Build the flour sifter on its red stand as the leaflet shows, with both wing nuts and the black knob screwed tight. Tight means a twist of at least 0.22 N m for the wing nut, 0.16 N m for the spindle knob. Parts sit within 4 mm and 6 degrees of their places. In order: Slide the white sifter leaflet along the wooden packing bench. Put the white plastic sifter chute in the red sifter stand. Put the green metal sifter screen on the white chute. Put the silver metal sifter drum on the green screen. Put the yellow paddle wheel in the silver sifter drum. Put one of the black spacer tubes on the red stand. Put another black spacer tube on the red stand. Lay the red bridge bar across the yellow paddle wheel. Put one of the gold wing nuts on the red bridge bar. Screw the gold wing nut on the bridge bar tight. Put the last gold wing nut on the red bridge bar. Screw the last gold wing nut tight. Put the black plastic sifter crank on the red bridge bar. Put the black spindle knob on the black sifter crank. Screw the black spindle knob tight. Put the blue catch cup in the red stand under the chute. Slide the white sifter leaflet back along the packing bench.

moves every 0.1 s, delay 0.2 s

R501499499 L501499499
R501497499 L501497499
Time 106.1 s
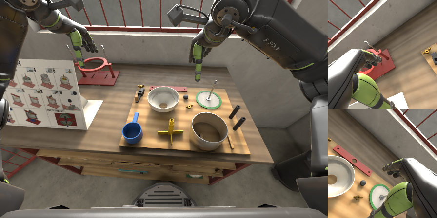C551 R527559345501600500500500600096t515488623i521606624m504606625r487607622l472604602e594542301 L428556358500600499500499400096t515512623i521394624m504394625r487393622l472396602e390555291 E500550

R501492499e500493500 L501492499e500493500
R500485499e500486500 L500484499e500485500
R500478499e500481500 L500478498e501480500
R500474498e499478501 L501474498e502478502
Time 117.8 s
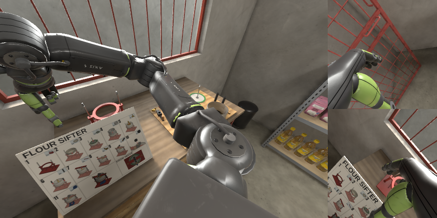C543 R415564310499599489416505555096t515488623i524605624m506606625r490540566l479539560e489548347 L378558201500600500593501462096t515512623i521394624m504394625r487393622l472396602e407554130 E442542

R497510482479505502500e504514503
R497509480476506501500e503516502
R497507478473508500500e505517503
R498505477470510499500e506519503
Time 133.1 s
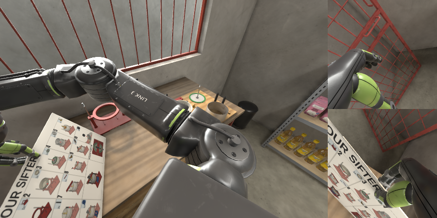C543 R389597298538589527429547448000t517541624i523554626m507550625r490543556l478542550e459539319 L379558202500600500593501462096t515512623i521394624m504394625r487393622l472396602e408554130 E442542

hold
hold
hold
Rt497532482i496480491
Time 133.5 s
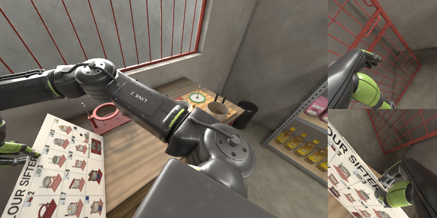C543 R389598298537588529431547445000t517541624i523554626m507550625r490543556l478542550e459539319 L379558202500600500593501462096t515512623i521394624m504394625r487393622l472396602e408554130 E442542

R502498500
R502497500
hold
Ri495482491
hold
Ri495483492
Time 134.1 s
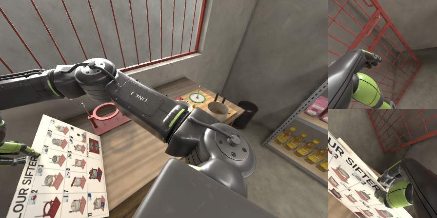C543 R389597298537588529431547445000t517540624i524553626m507551625r490543556l478542550e459539319 L379558202500600500593501462096t515512623i521394624m504394625r487393622l472396602e408554130 E442542

Rt497518493i496492497m498494497
Rt500501500i498500500m500500501
Rt500499500i497503500m500502500
Rt500497500i500504500m501504500
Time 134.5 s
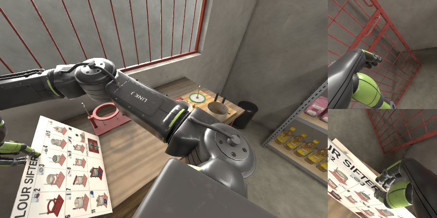C543 R389597298537588529431547445000t517539624i526553626m507551625r490543556l478542550e459539319 L379558202500600500593501462096t515512623i521394624m504394625r487393622l472396602e407554130 E442542

Rt499490499i500510500m501512499r500499502l500499501
Rt498485499i499517499m501518499r500497503l501498505
Rt498490500i498515498m499514500r500498506l500499504
Ri498506500m498506501r500499504l501498504
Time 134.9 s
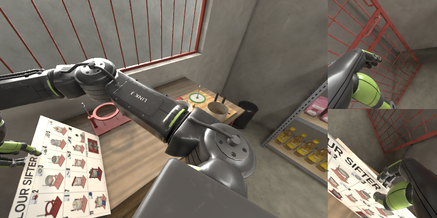C543 R389597298537588529431547445019t516530624i526564626m508563624r490541557l478541552e459539318 L379558202500600500593500462096t515512623i521394624m504394625r487393622l472396602e408554130 E442542

Ri499499501l500499504
Ri499496501m499498500r500500502l501499504
R501497500m500499500r500500502
R500494499r500500502
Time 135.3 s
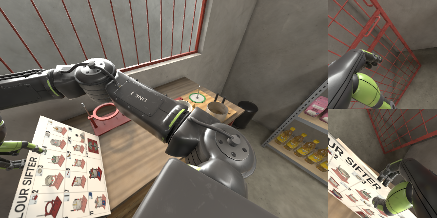C543 R389597298537588529431547445029t515525624i524570626m506569625r490540562l478539558e459539318 L379558202500600500593501462096t515512623i521394624m504394625r487393622l472396602e408554130 E442542

R498489497r500500502l500500501
R496485495r500500502
R496480495r500500502
R498477497
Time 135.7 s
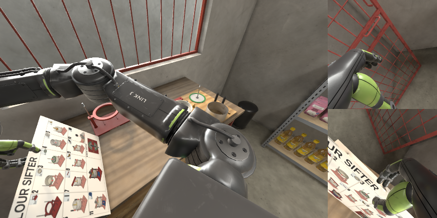C543 R388593297537588529431547445028t515525624i523568626m506569625r490540565l478539559e458538316 L379558202500600500593501462096t515512623i521394624m504394625r487393622l472396602e407554130 E442542

R500477499
R501481500
R502487501
R502493500
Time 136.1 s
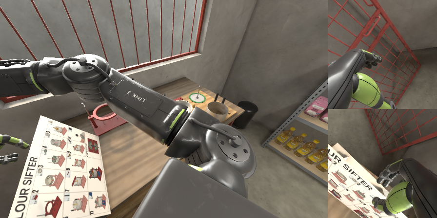C543 R387585296537588529431547445028t515525624i523568626m506569625r490540566l478539559e457535314 L379558202500600500593500462096t515512623i521394624m504394625r487393622l472396602e408554130 E442542

hold
hold
hold
R508498509499506503500e509494513
R516498518497513505500e522490530
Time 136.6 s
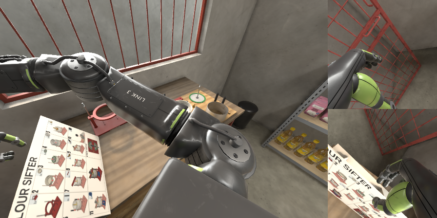C543 R387583296537588529431547445028t515525624i523568626m506569625r490540566l478539559e457534313 L379558202500600500593501462096t515512623i521394624m504394625r487393622l472396602e408554130 E442542

R526500529495520509500
R533504535495526511500
R533510535496526512500
R530515530498523511500
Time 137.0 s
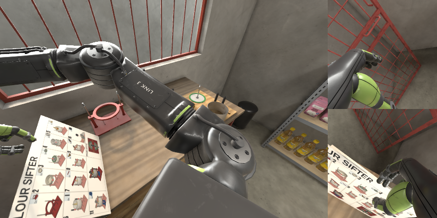C543 R394583304533593517416537460028t515525624i523568626m506569625r490540566l478539559e473530332 L379558202500600500593501462096t515512623i521394624m504394625r487393622l472396602e408554131 E442542

R530522529501523511500e544499528
R531528530503525512500
R530529529504524511500
R529528527504522511500
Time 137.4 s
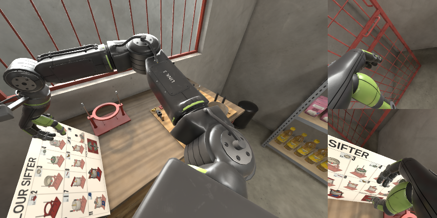C543 R406591317520598506402521493028t515525624i523568626m506569625r490540566l478539559e493530344 L378558201500600500593501462096t515512623i521394624m504394625r487393622l472396602e407554130 E442542

R527527526504521510500
R527527526504521510500
R526527526505521510500
R526527526505522510500
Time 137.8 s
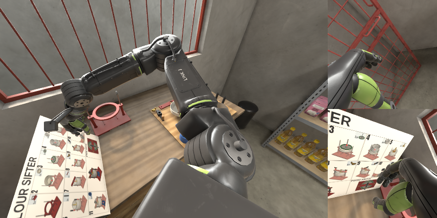C543 R417604329507599508404504527028t515525624i523568626m506569625r490540566l478539559e506535351 L378558201500600500593501462096t515512623i521394624m504394625r487393622l472396602e407554130 E442542

R526527526505522510500e516522507
R526527526505521510500e516522506
R525527525505521511500e513522505
R526528525505521511500e512526504
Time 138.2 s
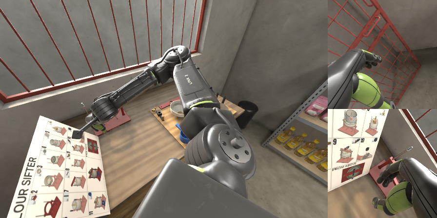C543 R428616340496599514418488555028t515525624i523568626m506569625r490540566l478539559e515544354 L378558201500600500593501462096t515512623i521394624m504394625r487393622l472396602e407554130 E442542

R525526525505521510500e512531503 Le500498500
R525527525504521510500e511531501
R520521521504517508500
R514515514503512506500
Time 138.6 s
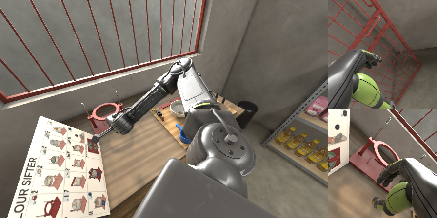C543 R439629352487596524442473576028t515525624i523568626m506569625r490540566l478539559e520557355 L378558202500600500593501462096t515512623i521394624m504394625r487393622l472396602e407554130 E442542

R508507507502507503500
hold
hold
hold
